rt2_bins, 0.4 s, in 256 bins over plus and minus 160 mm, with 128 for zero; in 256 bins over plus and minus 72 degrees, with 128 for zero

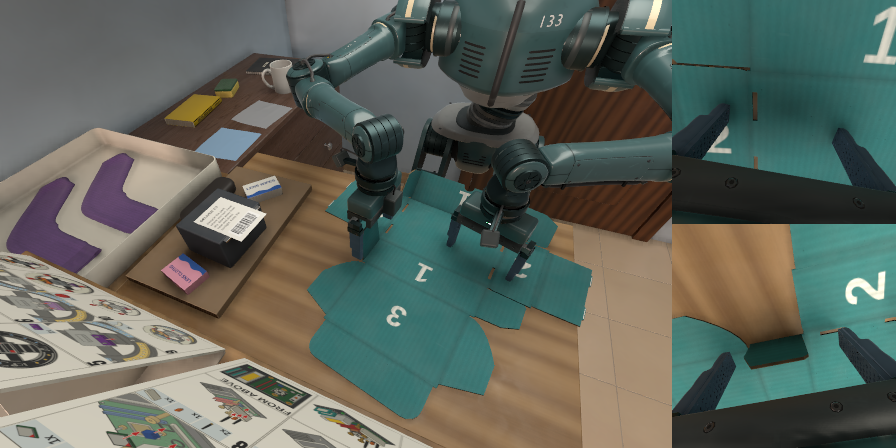R 522 -143 45, -1 0 -100, -99 17 1, 110. L 481 57 15, 1 0 -100, -34 -94 0, 110. Base. Camera 934 -7 526, -61 -32 -73, -41 91 -5

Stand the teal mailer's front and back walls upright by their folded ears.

0 120 127 129 128 129 128 1 128 128 128 128 128 128 0 128 128 128
